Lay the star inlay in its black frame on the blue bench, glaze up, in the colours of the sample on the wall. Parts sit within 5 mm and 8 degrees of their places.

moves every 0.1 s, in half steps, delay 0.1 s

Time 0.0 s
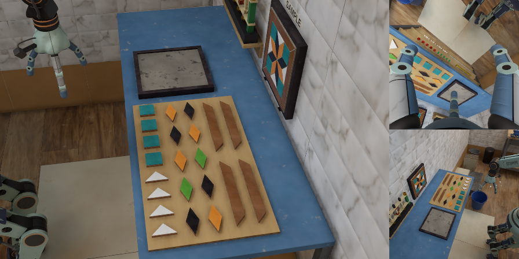C544 R416685495501600500466501594142t500418647i571541647m429541647e337586503

hold
B503499499
B512498495
B525496490
B538494486
B547492483
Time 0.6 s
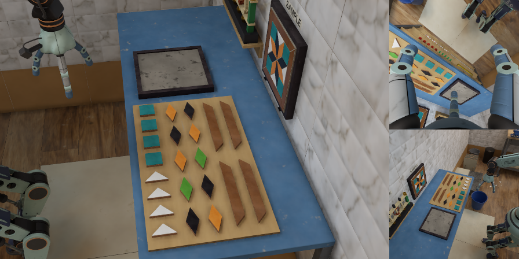C544 R422684495501600500468501595142t500418647i571541647m429541647e342586504

B555490479
B560488477
B563488476
B563488476
B561489477
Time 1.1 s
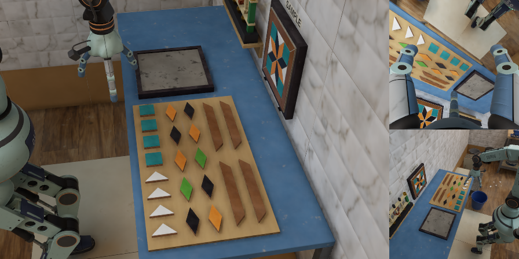C544 R453685491501600500476501597142t500418647i571541647m429541647e372586507

B556490478
B548491481
B539493485
B528495490
B516497494
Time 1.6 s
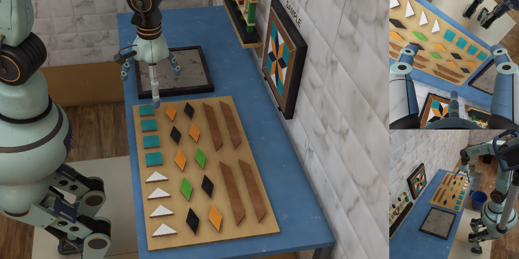C544 R480685487500600500483501599142t500418647i571541647m429541647e402586508

hold
hold
hold
hold
hold
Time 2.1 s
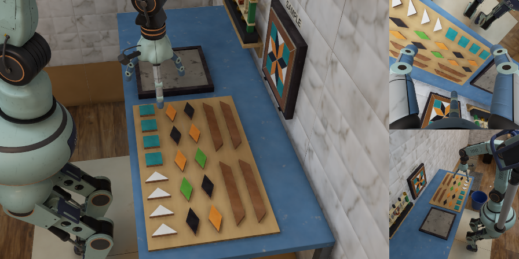C544 R481685486501600499484501599142t500418647i571541647m429541647e405586508

hold
hold
hold
hold
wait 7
R500508491t500503500i497498500m503498500
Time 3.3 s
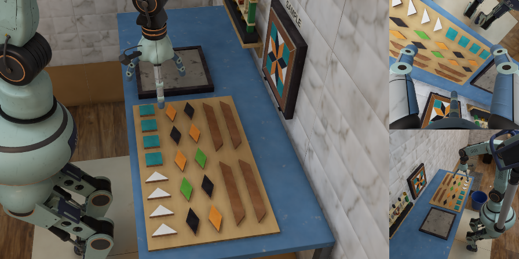C544 R482685486501600499484501599142t500418647i571541647m429541647e406586508

R503516481t500512500i490494500m510494500
R503528468i490494500m510494500
R504538454t500510500i491495500m509495500
R503548444t500507499i491495499m509495499
R504556437t500506500i491495500m509495500
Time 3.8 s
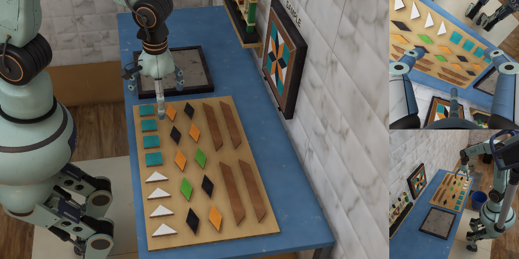C544 R482692478500600500483500599121t500431647i559534647m441534647e410587506

R505558434t500505500i490495500m510495500
R505558434t500506500i490494500m510494500
R505556434t500507500i490494500m510494500
R504558432t500508500i490494500m510494500
R506558431t500508500i490494497m510494497
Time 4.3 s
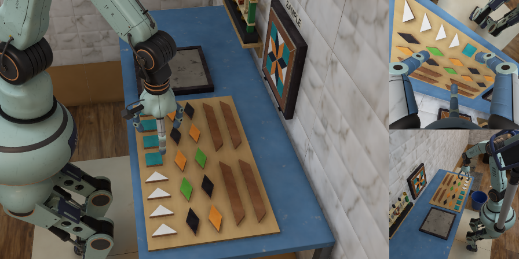C544 R484707460500600500484500599093t500441647i545526647m455526647e424592498

R506558431t500508500i490494494m510494494
R505556434t500508500i490494490m510494490
R503558435t500508500i489494488m511494488
R505558434t500512494i490494491m510494491
R504558432t500512491i495497495m505497495
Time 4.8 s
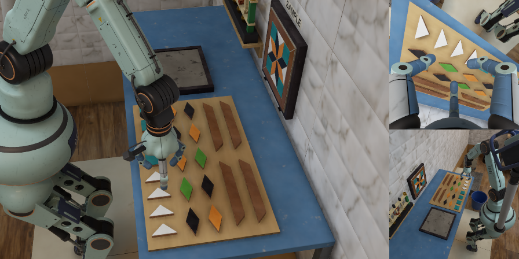C544 R485723441500600500483500599059t500453647i529516635m471516635e437600484

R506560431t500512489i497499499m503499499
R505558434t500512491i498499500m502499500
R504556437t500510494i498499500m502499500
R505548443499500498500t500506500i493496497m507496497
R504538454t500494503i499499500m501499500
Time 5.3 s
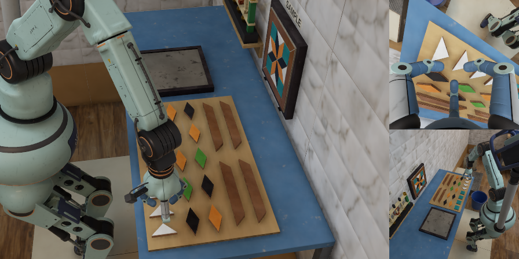C544 R486739423500600500483500599039t500472633i524514633m476514633e446613469

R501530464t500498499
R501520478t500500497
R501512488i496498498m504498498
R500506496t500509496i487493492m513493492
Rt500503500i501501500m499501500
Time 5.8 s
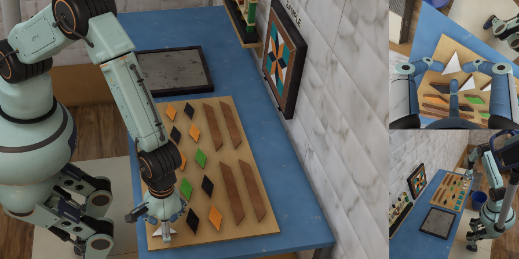C544 R487745416501600500483500599035t500471632i521512632m479512632e448620462

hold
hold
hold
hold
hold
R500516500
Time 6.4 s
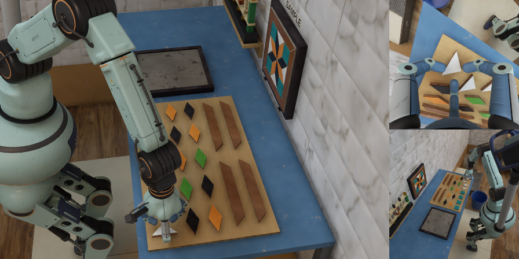C544 R487745416501600500483500599036t500474633i523513632m477513632e448620462

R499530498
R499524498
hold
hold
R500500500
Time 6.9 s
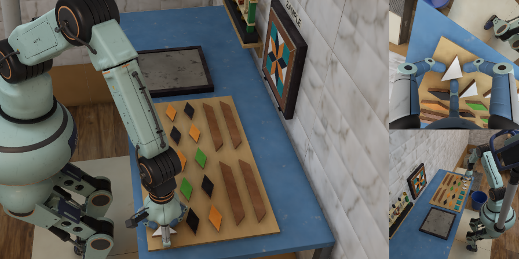C544 R487749416501600500483500599036t500474633i523513632m477513632e450622461

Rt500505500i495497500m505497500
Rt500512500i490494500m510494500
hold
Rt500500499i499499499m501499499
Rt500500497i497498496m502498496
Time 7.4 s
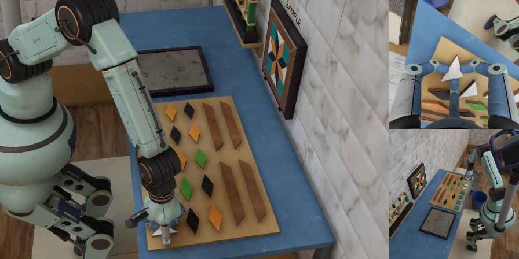C544 R487749416501600500483501599024t500481634i518511634m483510634e450622461

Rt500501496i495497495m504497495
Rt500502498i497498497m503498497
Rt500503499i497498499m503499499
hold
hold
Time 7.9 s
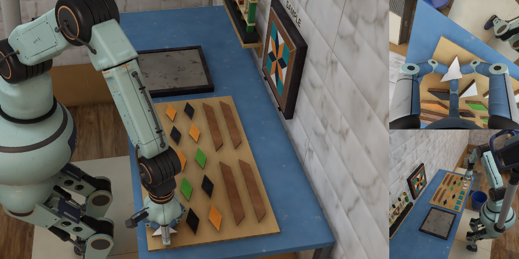C544 R487749416501600500483500599025t500480632i518510632m483510631e450622461

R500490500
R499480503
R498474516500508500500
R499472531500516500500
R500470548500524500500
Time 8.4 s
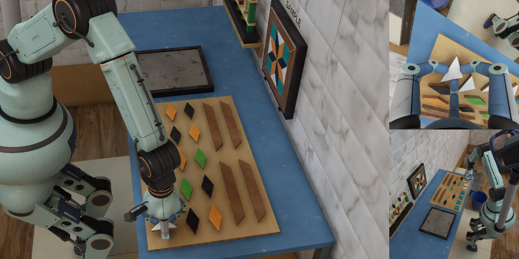C544 R487745418501600499487501599025t500480632i518510632m483510632e449620463

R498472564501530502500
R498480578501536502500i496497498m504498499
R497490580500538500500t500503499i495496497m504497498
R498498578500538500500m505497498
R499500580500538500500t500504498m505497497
